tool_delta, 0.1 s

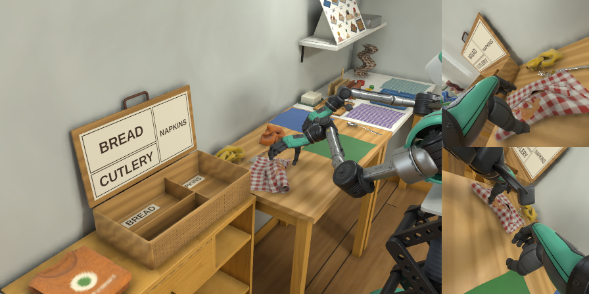R 402 803 1620, -3 100 0, -99 -3 -15, 35, tips 15 22 124, 21 72 125, 4 72 125, -13 72 121, -27 75 109. L 245 826 1472, -32 95 1, 95 32 -5, 85, tips 15 3 124, 20 -95 127, 4 -97 125, -12 -97 122, -28 -101 104. Base. Camera 1712, 0 46 89, 100 0 0

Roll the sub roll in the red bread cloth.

R500500500500500500501t500500501m500500500r500500500l499500500 L505499513502498495498t500497501i501493498m500501500r500499500l500500500 B500500500
